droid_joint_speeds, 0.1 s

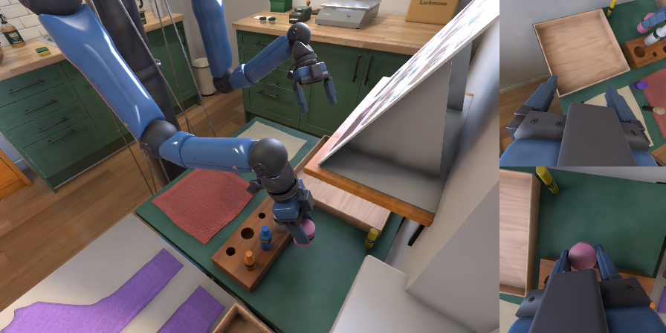R joints -8 22 84 4 -85 -11, 640 -121 78, 36 12 -93, 33 -95 0, 49. L joints 20 -3 131 30 -98 -38, 480 245 184, 56 -32 -76, -50 -87 0, 94. Torso joints 690. Base. Camera 781 -453 608, -49 55 -68, 79 61 -7

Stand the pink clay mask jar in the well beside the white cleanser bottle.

[-0.43, -0.08, 0.40, -0.44, -0.32, 1.07, 0.56, 0.00, 0.00, 0.00, 0.00, 0.00, 0.00, 0.00, 0.000, 0.000, 0.000, 0.00]
